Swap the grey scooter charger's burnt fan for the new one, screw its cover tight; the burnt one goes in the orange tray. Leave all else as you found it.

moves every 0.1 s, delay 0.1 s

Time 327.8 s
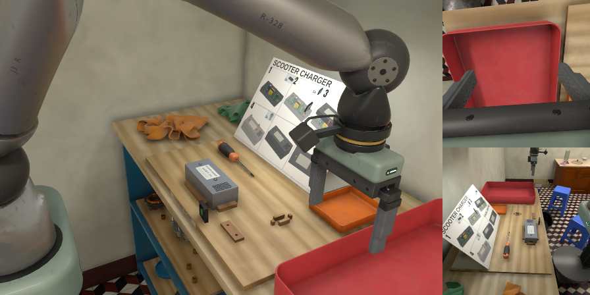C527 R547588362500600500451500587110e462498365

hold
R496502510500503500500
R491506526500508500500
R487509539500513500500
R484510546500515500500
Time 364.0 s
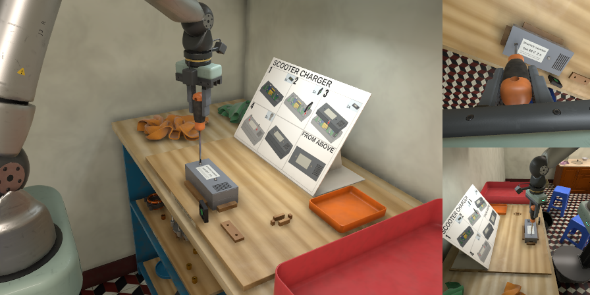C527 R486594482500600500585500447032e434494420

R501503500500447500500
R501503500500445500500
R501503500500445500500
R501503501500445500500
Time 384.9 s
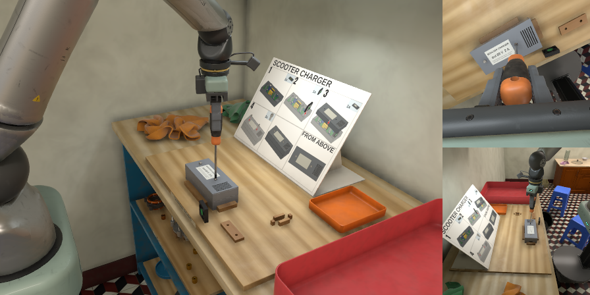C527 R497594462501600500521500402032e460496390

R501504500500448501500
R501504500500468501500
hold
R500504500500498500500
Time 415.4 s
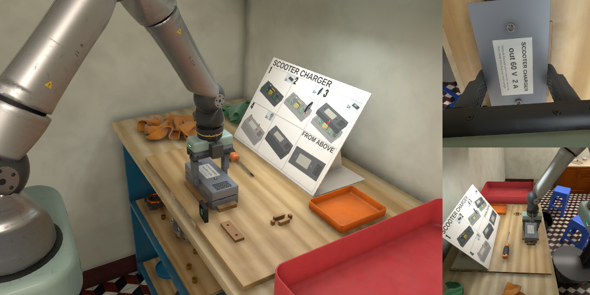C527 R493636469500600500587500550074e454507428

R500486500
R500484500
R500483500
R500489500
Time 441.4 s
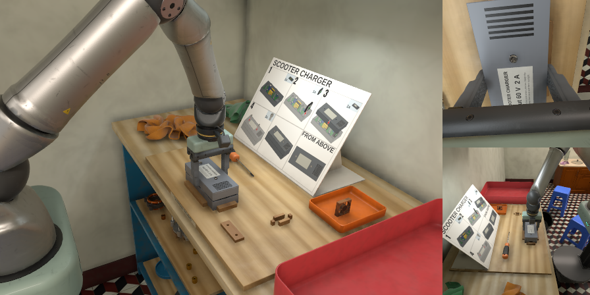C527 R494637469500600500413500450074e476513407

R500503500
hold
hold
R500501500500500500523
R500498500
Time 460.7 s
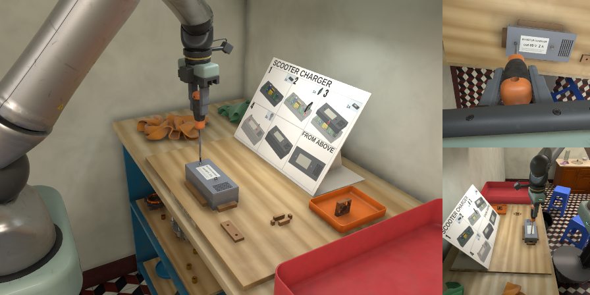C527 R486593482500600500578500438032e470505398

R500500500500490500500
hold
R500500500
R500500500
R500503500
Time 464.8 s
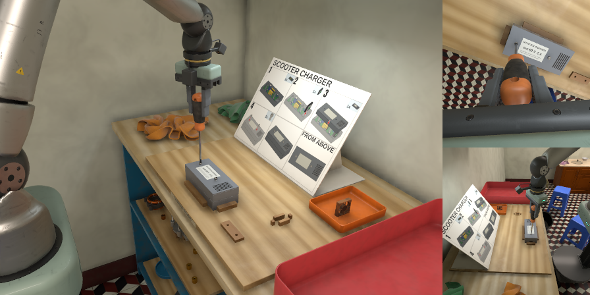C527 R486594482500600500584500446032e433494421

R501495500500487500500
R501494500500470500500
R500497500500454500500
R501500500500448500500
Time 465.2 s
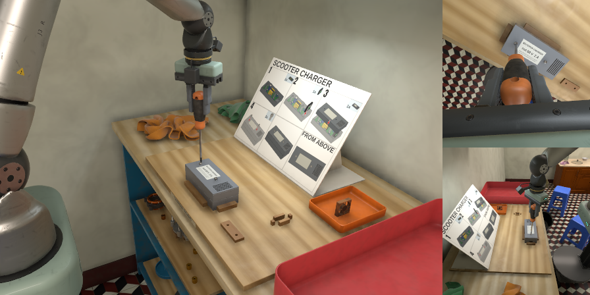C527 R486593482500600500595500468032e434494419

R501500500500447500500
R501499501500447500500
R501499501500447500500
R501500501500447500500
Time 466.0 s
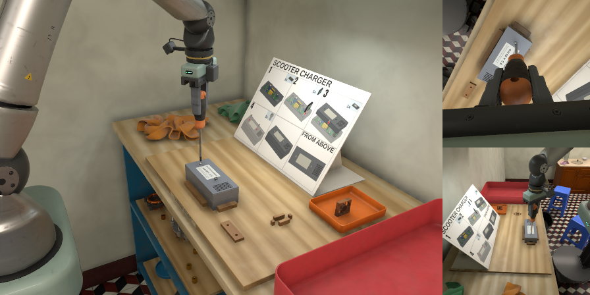C527 R487593482500600500526500597032e442494415

R500501501500447500500
R500501500500446500500
R499500500500447500500
R499499501500447500500
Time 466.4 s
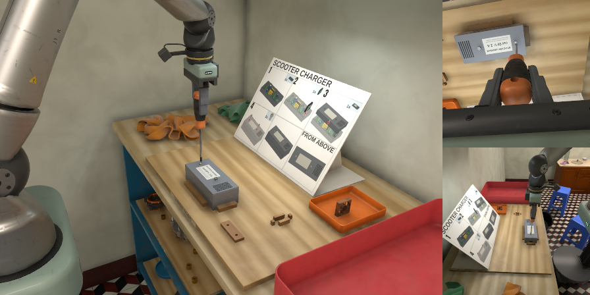C527 R487593483500600500447500585032e445495413

R499500501500447500500e512502492
R499500500500446500500
R499500499500446500500
R499500499500447500500
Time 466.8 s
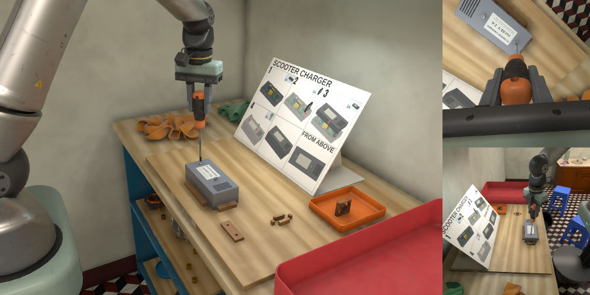C527 R486593483500600500400500508032e451496409

R499500499500447500500
R499500500500447500500
R499500500500447500500
R500500499500446500500
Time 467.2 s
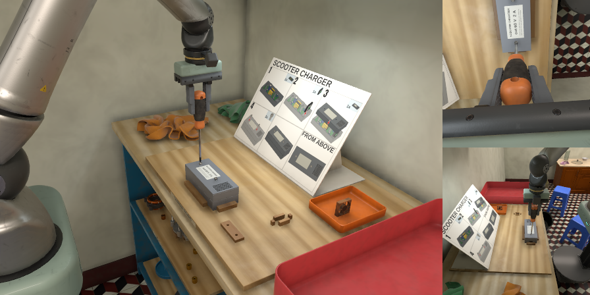C527 R486593483500600500426500433032e456497406

R500500499500446500500
R500500499500447500500
R500500499500447500500
R500500499500447500500e518509489
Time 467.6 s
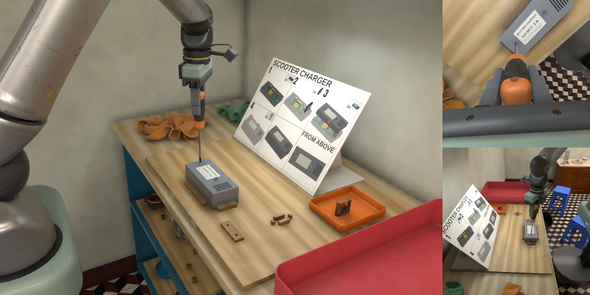C527 R486593482500600500489500401032e460499403

R500500499500447501500
R501500499500447501500
R501500500501450500500
R500500500501469500500
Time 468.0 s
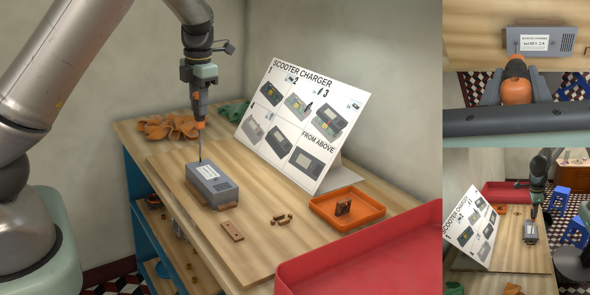C527 R486593482500600500573500431032e470504398

R500500500500490500500
hold
hold
R500504499
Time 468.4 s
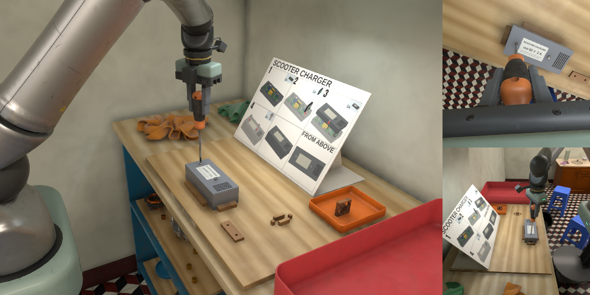C527 R486593482500600500584500445032e470505398

R500507499500504500500
R500506499500523500500
R499504500500544500500
R499504501499553500500
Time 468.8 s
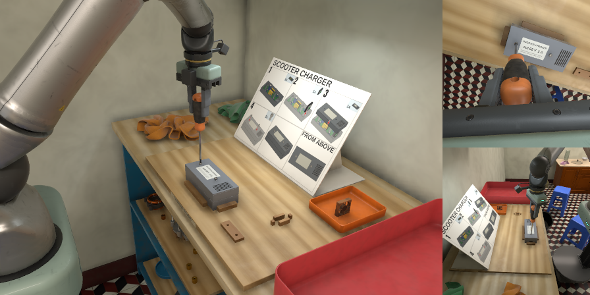C527 R486594482500600501574501433032e469504398

R499504501499554500500
R499504501500555500500
R499504501500555500500
R500504501500555500500
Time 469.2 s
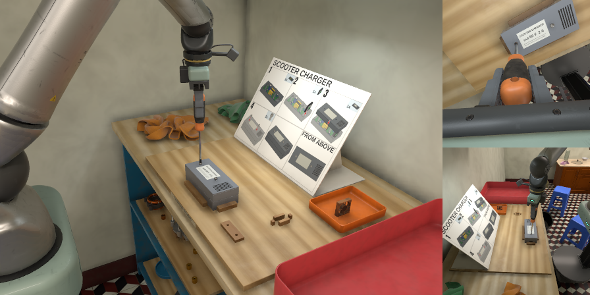C527 R486594482500600500502500400032e462500402

R500504501500555500500
R500504501500555500500
R500504501500555500500
R501504501500555500500
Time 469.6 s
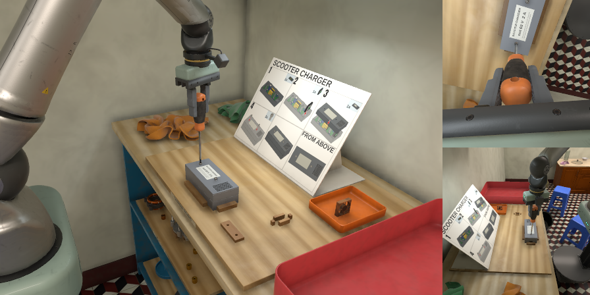C527 R486594482500600500427500431032e455497406

R501504501500555500500
R501504501500556500500
R501504501500555500500
R501504500500555500500
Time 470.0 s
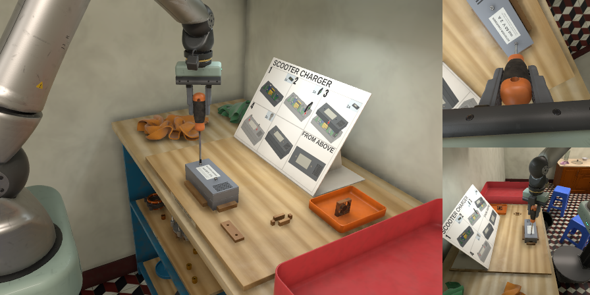C527 R486594483500600500402500519032e449496411

R501504500501555500500
R501504500500555499500
R501504501500555499500
R501504500500556499500
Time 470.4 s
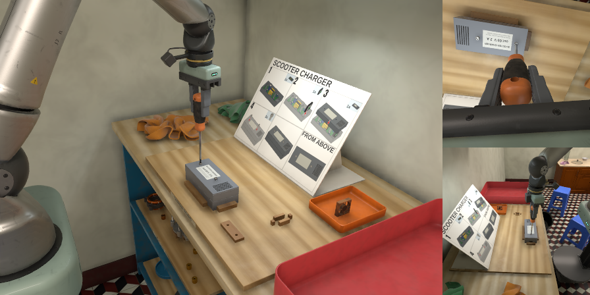C527 R486594482500600500439500579032e446495413

R501503499501555499500e494499504
R501503499500555499500
R501504500500555500500
R500503500500555499500
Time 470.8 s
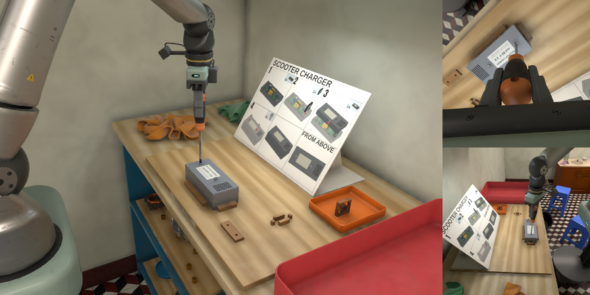C527 R487594482499600500519500598032e442494415

R499503500500555499500
R500503499500555499500
R500503500500555500500
R499503500500556499500
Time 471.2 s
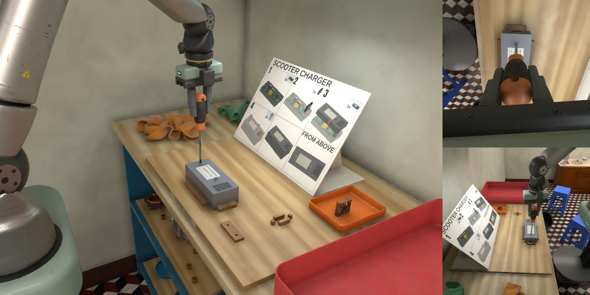C527 R486594482500600500585500552032e438494418

R499503500500556499500
R499503500500555500500
R500503500500551500500
R499503501500532499500
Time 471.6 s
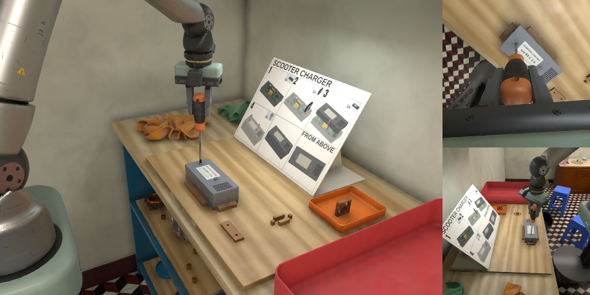C527 R486594482500600500596501471032e434494420

hold
R500503500500502500500
hold
R500503500500500500500
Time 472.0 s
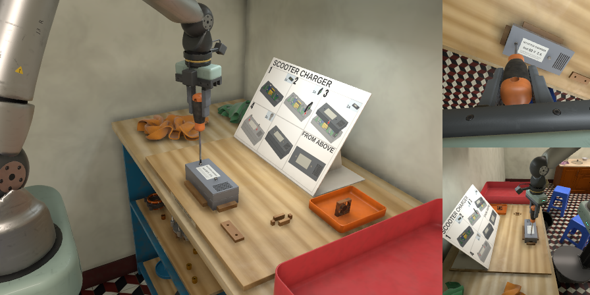C527 R486594482500600500584500446032e433494422

R500499500500495500500
R500495500500487500500
R500494500500470500500
R501497500500454500500
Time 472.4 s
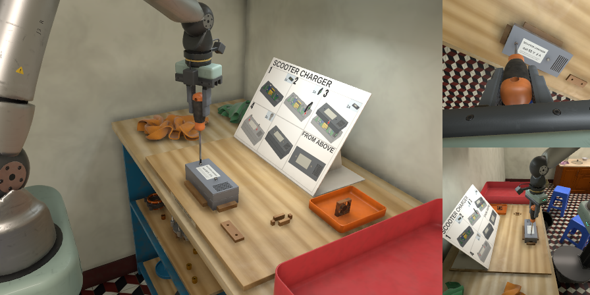C527 R486593482500600500589500454032e433494421

R501500501500448500500
R501500501500447500500
R501500500500446500500
R501500501500446500500
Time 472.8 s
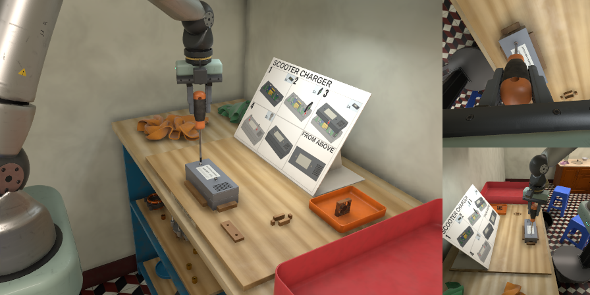C527 R486593482500600500593500537032e437494418

R500500501500447500500
R500500501500447500500
R500500501500447501500
R500500501500446501500
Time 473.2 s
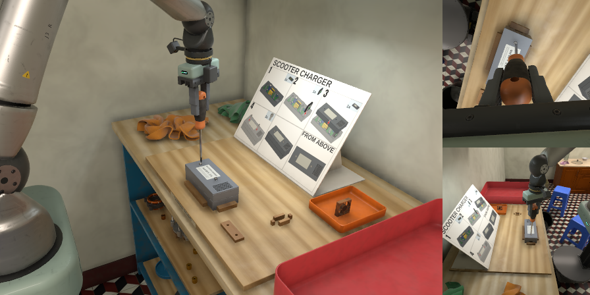C527 R487593482500600500546500589032e440494416

R500500501500447500500
R500500500500447500500
R500500501500447500500e511502492
R499500501500447500500
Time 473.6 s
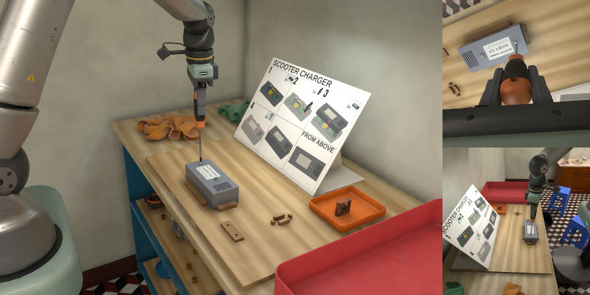C527 R487593483500600500465500594032e443494414

R499500500500447500500
R499500500500446500500
R499500500500446500500
R499500500500447500500
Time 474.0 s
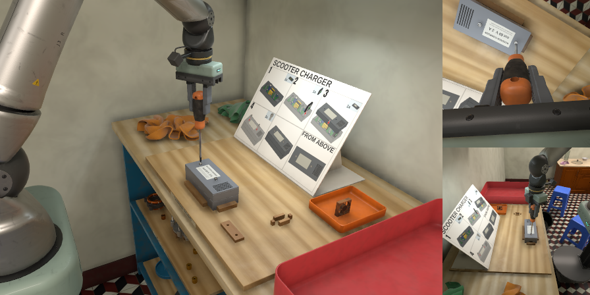C527 R486593483500600500404500528032e449495410

R499500500500447500500
R500500499500446500500
R499500499500447500500
R499500499500447500500
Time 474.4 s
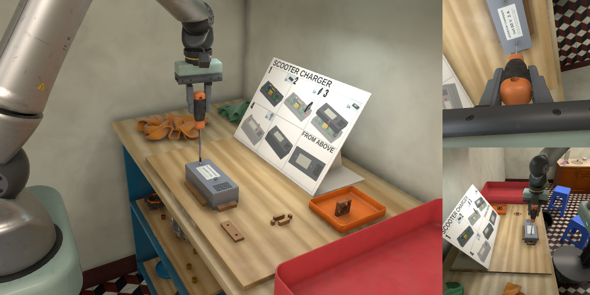C527 R486593483500600500414500449032e453496407

R500500500500447500500
R500500499500447500500
R500500499500446500500e516506490
R500500499500446500500
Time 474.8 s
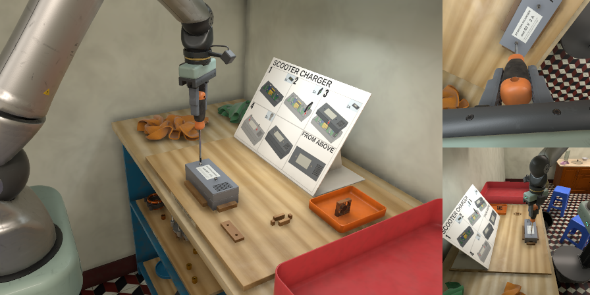C527 R486593482500600500479500402032e459499404

R501500499500447500500
R500500499500447500500
R500500499500447500500
R501500500500450501500
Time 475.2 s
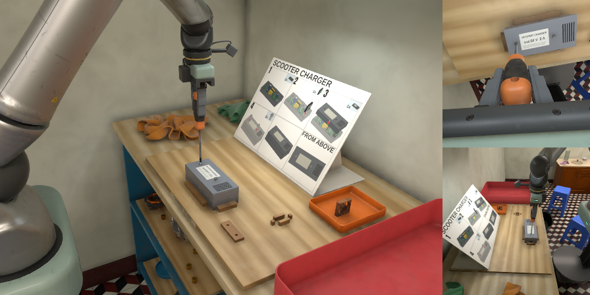C527 R486593482501600500549500413032e464501401

R500500500500470501500
R500500500500490500500
hold
hold
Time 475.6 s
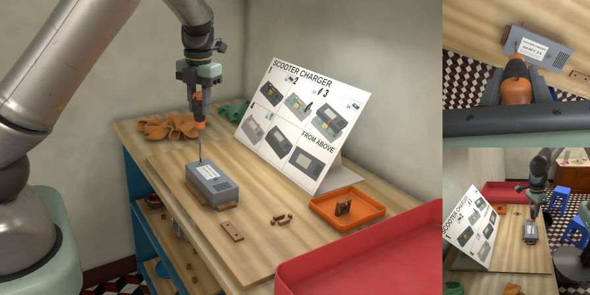C527 R486593482500600500584500445032e469504399

R500504500
R500507500500504500500
R500506500500523500500
R499504500500544500500
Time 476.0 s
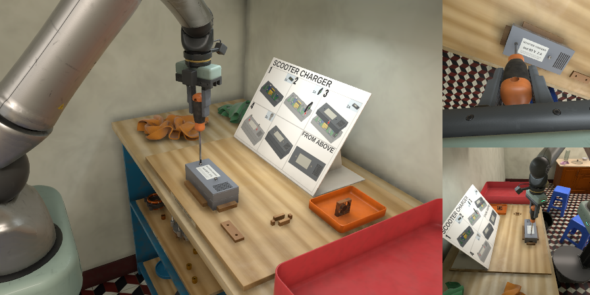C527 R486594482500600500582500443032e469504399

R499504500500553500500
R499504501500555500500
R499504501500555500500
R499504501500555500500
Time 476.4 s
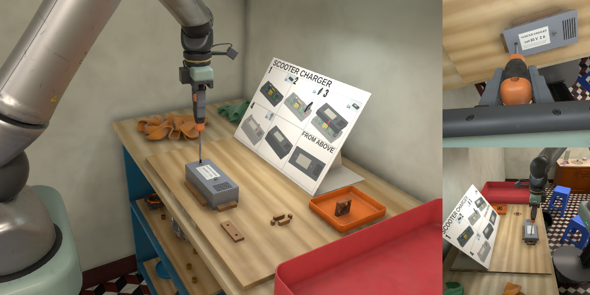C527 R486594482500600500523500403032e462500403

R500504501500555500500
R500504501501556501500
R500504501501556501500
R500504501500555500500
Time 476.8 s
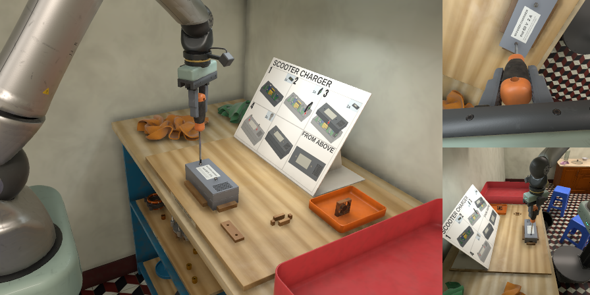C527 R486594482500600500434500424032e454497407

R500504502500555500500
R501504501501555500500
R501504501501555500500
R501504501501555500500
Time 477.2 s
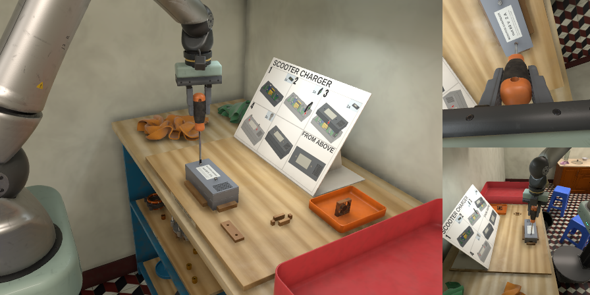C527 R486594483500600500400500498032e449496411

R501504501501555500500
R501504500501555500500
R501504500501555500500
R501504500500556500500
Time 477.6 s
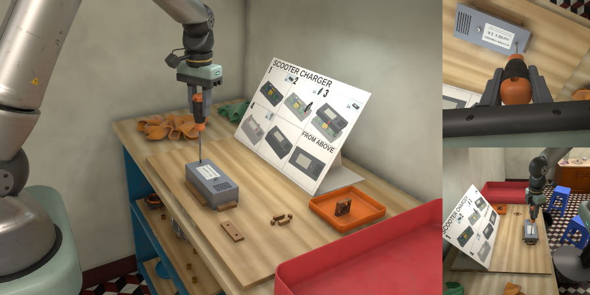C527 R486594483500600500424500565032e446495413

R501504500500556500500
R500504500501555500500e494500504
R500504500501555499500e494499504
R500504500500555500500
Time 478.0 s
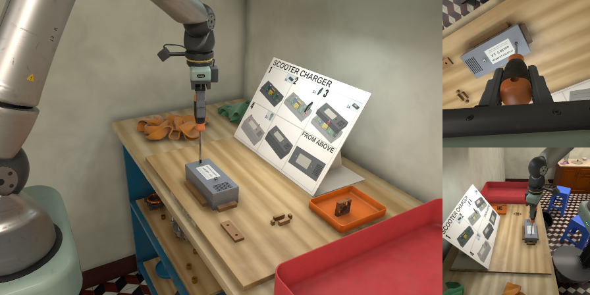C527 R487594482500600500508500600032e442495416

R500504500500555500500
R500503499501555499500
R499503499501555499500
R500504500500555500500
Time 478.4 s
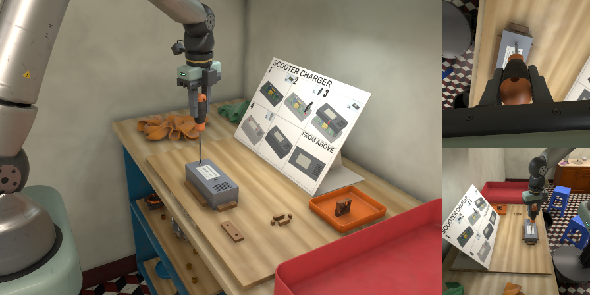C527 R486594482500600500579500561032e437494418

R500503501500556500500
R499503500500556499500
R499503500500555499500
R499503500500551500500
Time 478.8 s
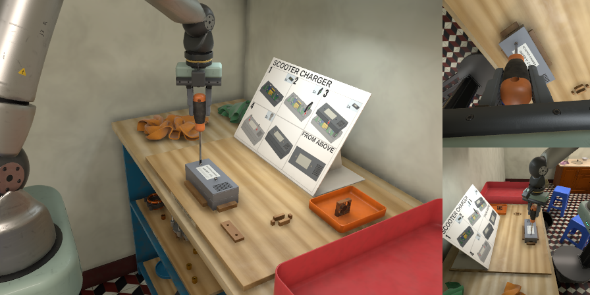C527 R486594482500600500598500481032e433494421

R500503500500532500500
hold
R500503500
R500503500500501500500
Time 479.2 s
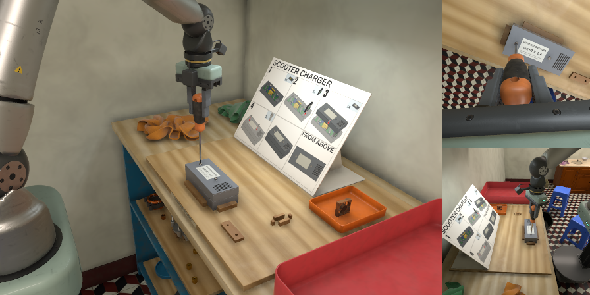C527 R486594482500600500584500446032e432495422

hold
R500503500500499500500
R500499500500495500500
R500495500500487500500
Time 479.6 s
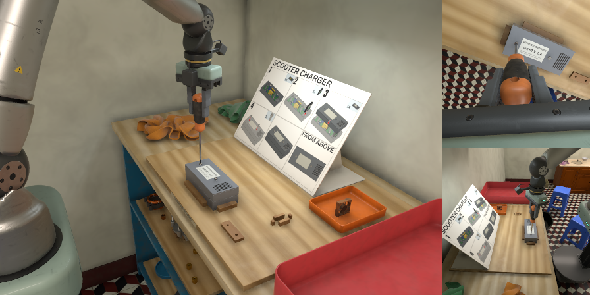C527 R486594482500600500584500446032e432495422

R500494500500470500500
R501497500500454500500
R501500500500448500500
R501500500501447500500
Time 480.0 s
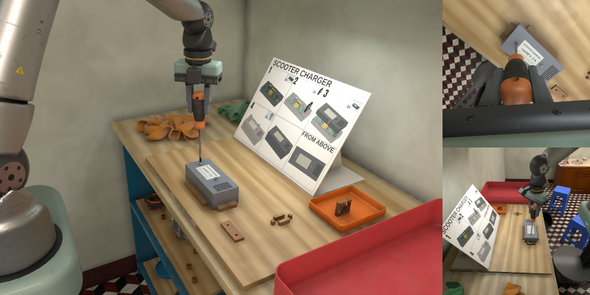C527 R486593482500600500599500487032e434494420

R501500501501447500500
R501500501500447500500
R500500501499447500500
R500500500500447500500
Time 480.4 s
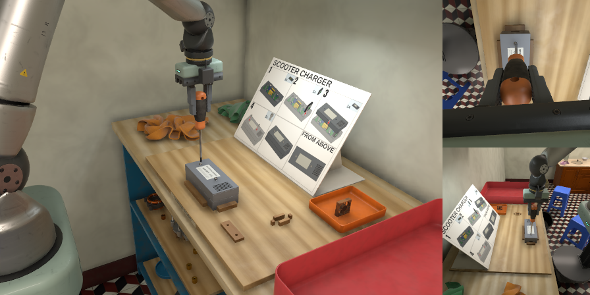C527 R486593482500600500570500571032e438494417

R501500501500447500500
R500500501500447500500
R499500501500446500500
R500500500500446500500
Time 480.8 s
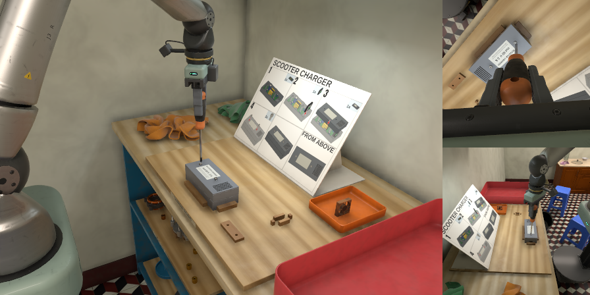C527 R486593483500600500496500600032e442494415

R500500501500447500500
R499500501500447500500
R499500500500447500500
R499500500500447500500e512503492
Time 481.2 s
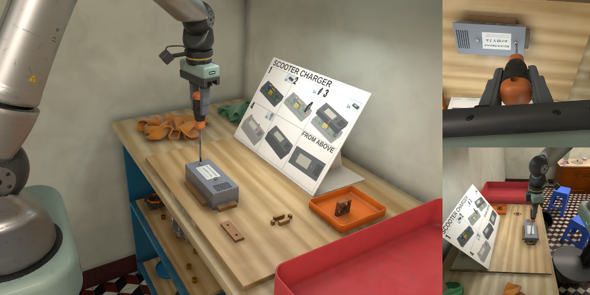C527 R486593483500600500431500572032e445494413

R499500500499447500500
R500499500500446500500
R499500500500446500500
R499501499500447500500
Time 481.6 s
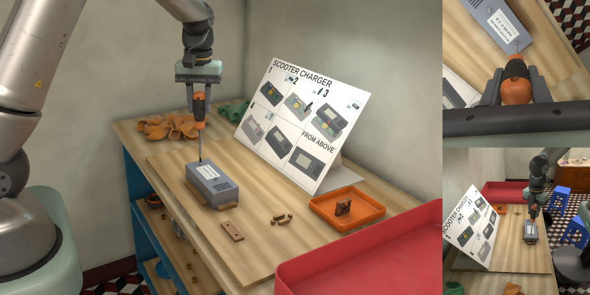C527 R486593483500600500401500487032e450496409

R499500500500447500500
R499499500500447500500
R500500499500447500500
R500501499500447500500
